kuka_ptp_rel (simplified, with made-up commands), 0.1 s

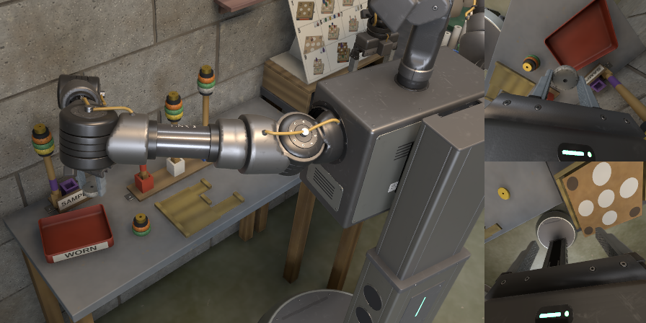R joints 144 26 -125 140 -50 25 -162, 358 -199 1046, 0 0 -100, 0 -100 0, 110. L joints 120 72 -134 95 -73 7 58, 424 582 876, 0 0 -100, 79 61 0, 46. Torso joints 690. Base. Camera -554 767 1850, 62 -39 -68, -49 -87 6

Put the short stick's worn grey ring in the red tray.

R: PTP_REL {A1 0.13, A2 0.05, A3 0.01, A4 -0.08, A5 -0.03, A6 0.20, A7 -0.09}
L: PTP_REL {A1 -4.58, A2 0.19, A3 2.51, A4 -1.93, A5 1.58, A6 -0.35, A7 -5.15}
L: GRIP(38.5)
SET_torso({t1 -1.0})
